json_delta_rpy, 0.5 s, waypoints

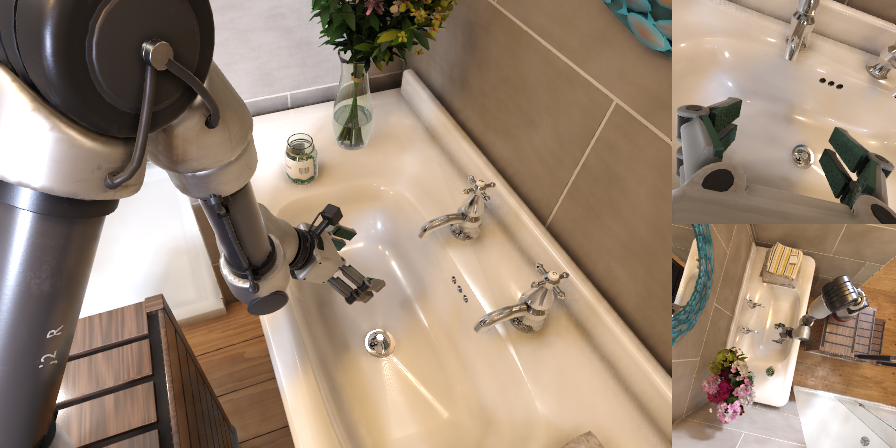R 715 194 860, 73 6 -68, 6 -100 -2, 105. Camera 516 -232 1522, 22 61 -76, 94 -33 1

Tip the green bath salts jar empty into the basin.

{"arm": {"position": {"x": -40.0, "y": 133.7, "z": 47.3}, "rotation": {"roll": 0.6, "pitch": -19.1, "yaw": 17.0}, "grip": 1.00}}
